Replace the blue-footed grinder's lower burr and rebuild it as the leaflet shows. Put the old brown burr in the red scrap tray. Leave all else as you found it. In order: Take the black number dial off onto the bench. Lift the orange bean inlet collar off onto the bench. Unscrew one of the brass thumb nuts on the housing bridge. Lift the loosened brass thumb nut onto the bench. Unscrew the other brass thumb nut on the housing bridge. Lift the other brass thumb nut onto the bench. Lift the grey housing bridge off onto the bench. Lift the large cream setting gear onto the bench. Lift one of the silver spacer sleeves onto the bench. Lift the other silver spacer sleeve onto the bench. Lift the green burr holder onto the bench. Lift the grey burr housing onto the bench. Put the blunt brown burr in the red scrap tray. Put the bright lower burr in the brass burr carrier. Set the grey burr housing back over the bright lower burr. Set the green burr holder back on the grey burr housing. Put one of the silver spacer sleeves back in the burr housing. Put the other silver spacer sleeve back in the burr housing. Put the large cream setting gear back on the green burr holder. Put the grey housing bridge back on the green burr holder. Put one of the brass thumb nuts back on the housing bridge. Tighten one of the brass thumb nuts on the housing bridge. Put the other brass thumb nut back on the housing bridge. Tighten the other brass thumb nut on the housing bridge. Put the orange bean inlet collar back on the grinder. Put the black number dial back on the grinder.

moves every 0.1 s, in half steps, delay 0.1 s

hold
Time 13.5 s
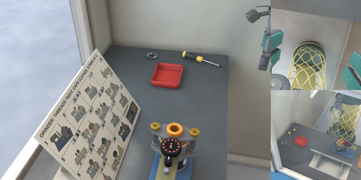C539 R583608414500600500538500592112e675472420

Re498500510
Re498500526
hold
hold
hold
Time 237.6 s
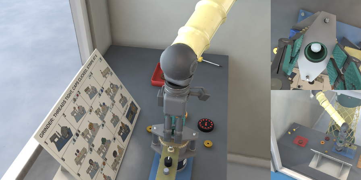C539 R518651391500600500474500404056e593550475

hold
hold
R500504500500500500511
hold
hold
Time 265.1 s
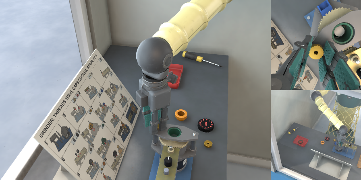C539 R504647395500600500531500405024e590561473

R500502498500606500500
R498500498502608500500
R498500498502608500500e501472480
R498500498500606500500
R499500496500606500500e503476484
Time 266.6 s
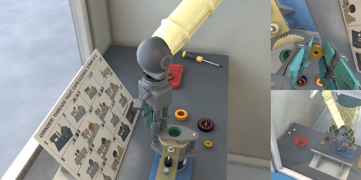C539 R504647394500600499458501591023e592534454

R496500497502612500500
R496498497502612500500
R496498497502614500500e508468451
R496498497502614500500
R498498498502614500500
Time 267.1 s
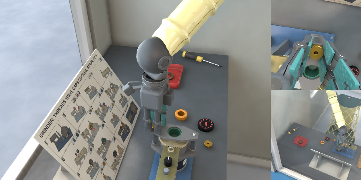C539 R504647394500600499558501582023e594526443

R498498498502612500500e509476443
R498498498502612500500
R498498500502610500500
R498498498502608500500e510484439
R498498498502576500500
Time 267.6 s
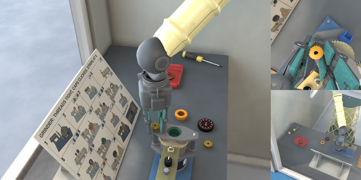C539 R504647394500600499600500493023e597521428

R498498500500532500500
hold
hold
R498498498500498500513
hold
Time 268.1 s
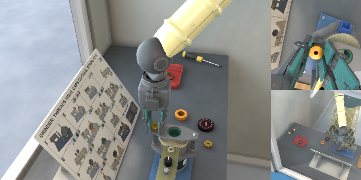C539 R504647394500600500598500479028e597520425

hold
R500500500500500500500
R502500500500484500500
R502500500500444500500
R500500500500412500500
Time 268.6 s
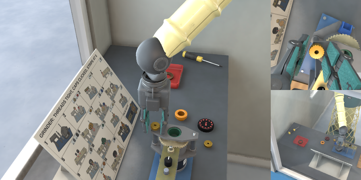C539 R504647393500600500600500497037e597521428

R500500502500400500500e489518557
R500500502500398500500
R500500500500396500500
R500500498500398500500e490526549
R502500498500398500500
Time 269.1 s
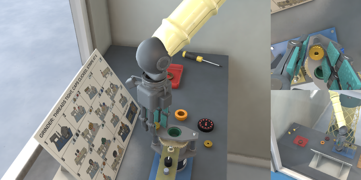C539 R504647394500600500560500580037e594526442

R500500500500396500500
R500500500500398500500e491530545
R500500500500398500500
R500500500500398500500
R500500498500396500500e494532538
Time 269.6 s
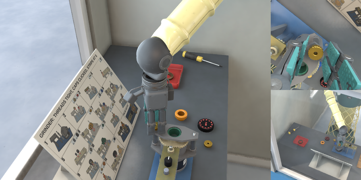C539 R503647394499600500468500595037e593533453

R500498500500398500500
R502502500500398498500
R500500498500398500500e495530530
R501502496500398500500
R500500500500398500500
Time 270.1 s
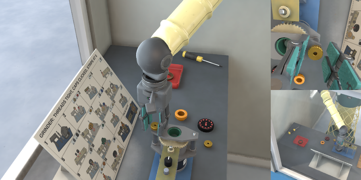C539 R503647394499600500407500537037e591540460

R500500500500398500500e496532526
R500500500500398500500
R500500500500396500500
R502500498500398500500e497526518
R502500498500398500500
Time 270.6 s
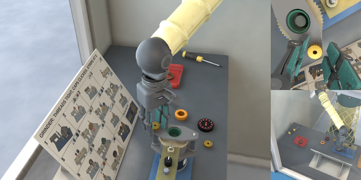C539 R503647394500600500417500445037e591547466

R502500500500396500500e497528518
R498498500500396500500
R500500500500398500500
R500502498500414500500e498522512
R500500498500454500500
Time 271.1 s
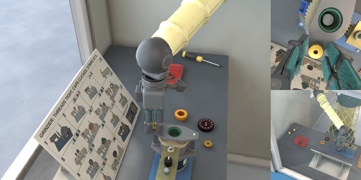C539 R503647394499600500504500400037e590555471

R500500500500486500500
hold
R502500500500500500463
hold
R500500500
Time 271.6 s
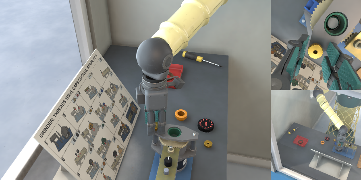C539 R504648394500600500510500401025e590556471

hold
R498498498500518500500
R498498498500556500500
R498498498500590500500e504480490
R498498498500602500500
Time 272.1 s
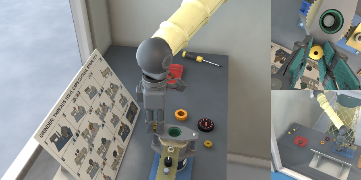C539 R504648394500600500473500404023e590553470

R498498498500602500500e502478486
R498498498500604502500
R498498498500604502500e502476486
R498498498500604500500
R498498498500604500500
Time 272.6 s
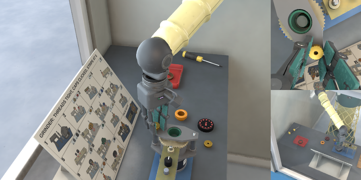C539 R504648394500600499406500467023e591547466

R498498498500604500500e502472476
R498498498502604500500
R498498498502604500500e502474474
R498498498502604500500
R498498498500604500500
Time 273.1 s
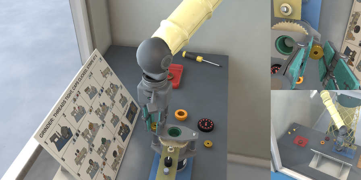C539 R504648394500600500419500559023e592539459

R498498498500604500500e505470468
R498498498500604500500
R498498498500604500500e506470462
R498498498502604500500
R498498498502604500500e506472461
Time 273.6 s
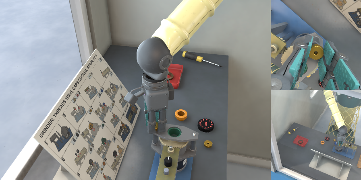C539 R504648394500600499502501600023e593531450

R498498498502604500500
R498498498502606500500
R498498498502606500500e508474449
R498496498502606500500
R498496498500606500500
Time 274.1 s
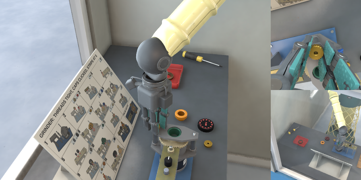C539 R504648394500600500583500556023e595525438

R498496498500608502500e511478445
R498496498502610502500
R498496498502596500500
R498496498500558500500
hold
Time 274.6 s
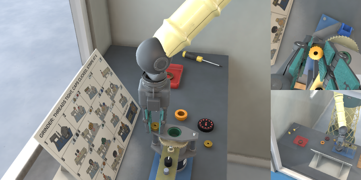C539 R504648394500600500598500481024e597521426

hold
R498496500500518502500
R498496498500532502500e502496488
R498496498500524500500
R498496498500510500500
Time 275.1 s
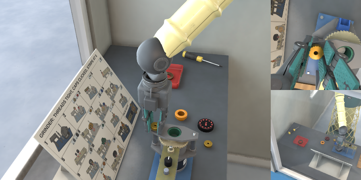C539 R504648394500600500594500465023e597520424

hold
hold
R498496498500502502514
hold
hold
R500500500
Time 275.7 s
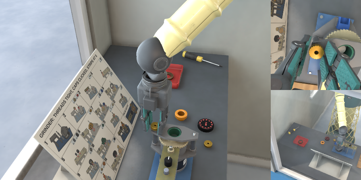C539 R504647394499600500593500464037e598520424

R500492500
R500476500
R506470501500498500500
R514478502500494500500
R529484509500484498500
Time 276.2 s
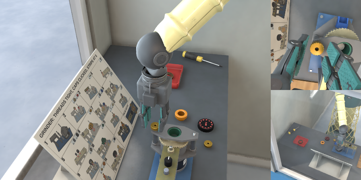C539 R504643394499600500594501465037e600516424

R546484514500474498500
R562480518500468500500
R568476519500464500500e533448544
R570478520500464500500e533454548
R569484521500464498500
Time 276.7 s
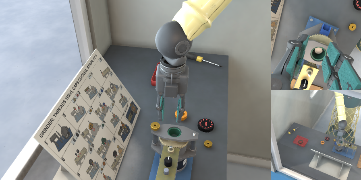C539 R519638398499600500600501491037e608504434

R567498521500464498500
R566516519500462498500
R560536516500462498500
R548550514500464498500
R540560513500464498500e485522530
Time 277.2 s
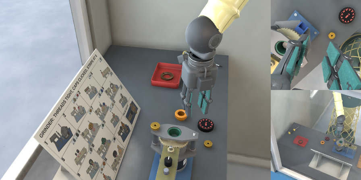C539 R536642403499600500596501526037e612499442

R535566510500464500500
R531568509500464500500
R525568508500464500500
R525570506500462500500
R523570506500462500500e471542514
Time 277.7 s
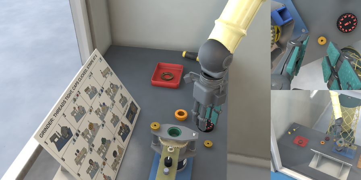C539 R544658405499600500584501554037e607506446

R521562506500468500500
R515552505500474500500
R512534502500458500500
R506514499500426500500e490530547
R502502500500404500500e495532568
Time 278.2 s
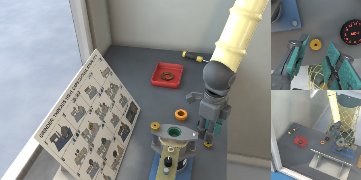C539 R548673406500600500561500579037e601516449

R500500502500398500500
R500500500500396500500
R499498496500396500500e496538564
R500500498500396500500
R500500500500396500500e499540557
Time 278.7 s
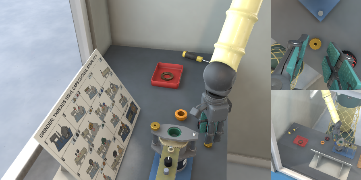C539 R549674406500600500471500596037e600525466

R500502500500418500500
R500500498500460500500
R500498498500490500500
hold
hold
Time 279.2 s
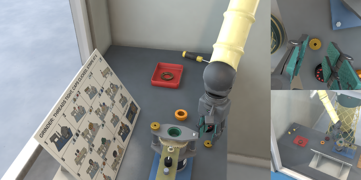C539 R549674406500600500424500565037e600531474

hold
R502514500
R502528500
R502540500
R500542500
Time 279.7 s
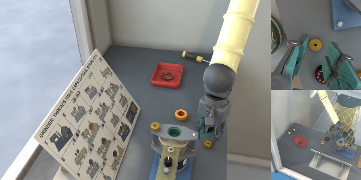C539 R549678407500600500424500565037e598533473

R500536498
R500522500500500500500
R500512500e495514505
R500506500e497510506
Re500502502
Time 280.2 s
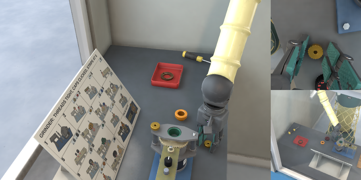C539 R549685407500600500424500565037e596538472

hold
R500498498500500500463
hold
hold
hold
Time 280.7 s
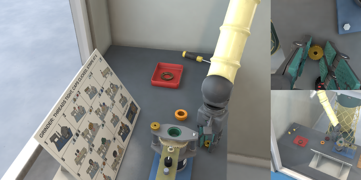C539 R549685407500600500424500565024e596538472

hold
R500490500
R500476500
R500452500
R502438498
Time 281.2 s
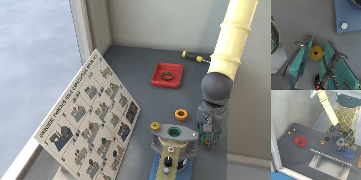C539 R549680407500600500424500565023e598534473

R502440498500498500500e521468518
R502452498500494500500e517480519
R498464500500482498500
R496474497500470498500
R497478495500462500500
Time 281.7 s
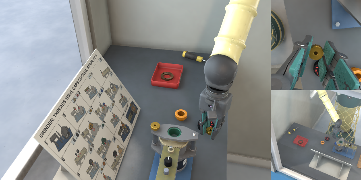C539 R549668406500600500416500555023e602529477

R497478495500462500500
R497478495500462500500
R497480495500462500500e505508519
R497478495500462500500e505510521
R495478493500462500500
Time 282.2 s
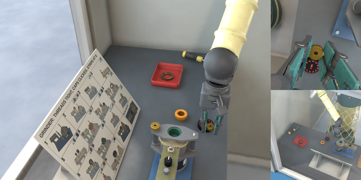C539 R548662405500600500402500522023e604530482

R495478493500462500500
R495478493500462500500
R495480493500462500500
R493480493498462500500e502508512
R493480493500462500500e502510514
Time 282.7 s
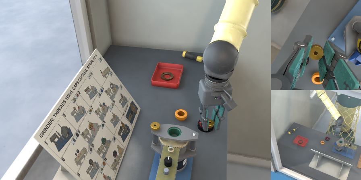C539 R546657404500600500401500489023e604530484

R493480493500462500500
R493480491500462500500
R494480489500464500500
R494480489500464500500
R491480490500462500500e499510506
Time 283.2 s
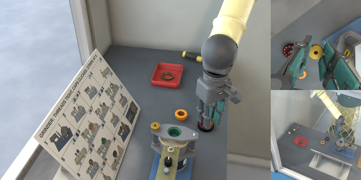C539 R544651401500600500412500452023e604532486

R490482488500462500500
R492484489500462500500
R492484487500462500500
R490482486500462500500
R488484488500462500500e495512503
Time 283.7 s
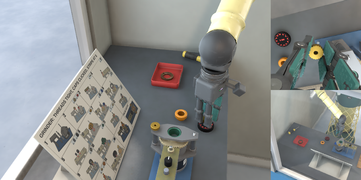C539 R541646398500600500435500424023e604533486

R488484488498462500500
R490486488498462500500
R490486486500462500500
R488484484500462502500
R488484486500462502500e494510497
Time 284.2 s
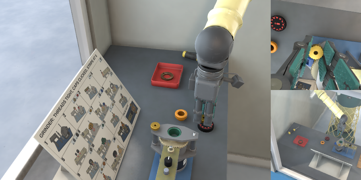C539 R538642395500600499466499406023e602536485

R490484488500462500500e494510497
R490484488500464500500e493510495
R490484486500464500500e495508495
R490484486500462500500e495508495
R492482489500462500500e495506495
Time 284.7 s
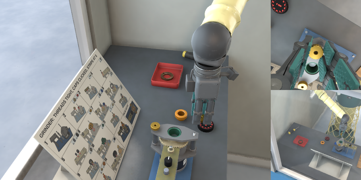C539 R535638392500600500501500400023e601538484

R491480490500462500500e497502495
R492482489500462500500e497504495
R492482489500462500500e496506497
R491480490500462500500e496504497
R493478493500462500500e498502498
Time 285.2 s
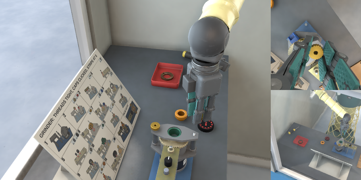C539 R533633389500600500537499407023e600540483

R495480493500462500500e498504498
R495478491500462502500e498502498
R493480491500464502500e498502498
R495484493500468500500e498504500
R499502496500478500500
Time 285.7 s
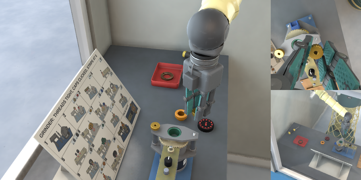C539 R531627387500600500566500425023e599540483

R498526498
R500554500500498500500
R500570500e488532498
R500566500e486538498
R502550500
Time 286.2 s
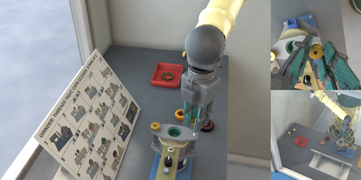C539 R531641387500600500569500427023e596547482

R502524500
R502506498
hold
R500500500
hold
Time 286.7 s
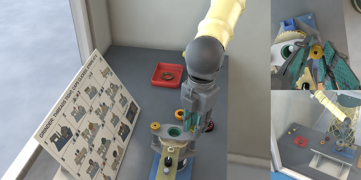C539 R531644387500600500569500427023e596549482

hold
R500504498
R500508498
R500512498500500498500
R500510498500506498500
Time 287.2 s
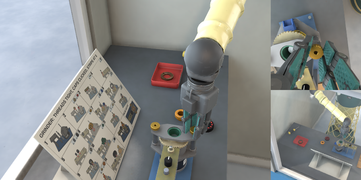C539 R531646387500600500569500427023e595550481

R500506500500544500500
R500506500500584500500e502482490
R500506500502602500500e502480488
R500504500502606500500
R500504500502608500500e503474484
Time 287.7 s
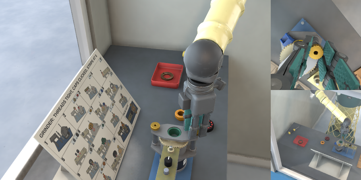C539 R531646387500600499505499400023e596544478

R500504500502608500500
R500504500502606500500e502472478
R500504500502608500500
R500504500502608500500e504468474
R500504500502608498500
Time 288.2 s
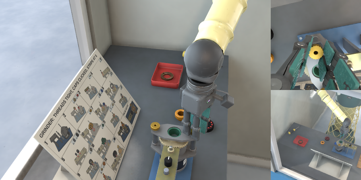C539 R531646387500600499418499442023e597536474

R500504500502608498500
R500504500502610498500e504462464
R500504500502612500500
R500504500502612500500e506462461
R500504500502612498500
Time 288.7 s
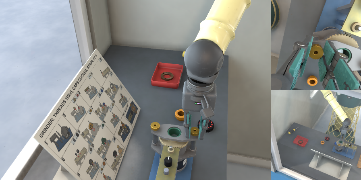C539 R531646387500600499409500540023e599526465

R500504500502612498500
R500504500502612498500e511460447
R500504500502610500500
R500504500502612500500e512462441
R500504500502612498500
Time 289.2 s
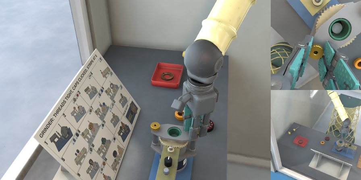C539 R531646387500600499489501599023e602515451

R500504500502612500500
R500502500502612500500e516466426
R500502500502610500500
R500502500502610498500e517474422
R500502500502612498500
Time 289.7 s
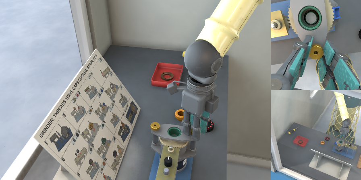C539 R531647387500600499580501559023e606506432

R500502500504612501500e518480418
R500502500504586501500
R500502500502542500500
hold
hold
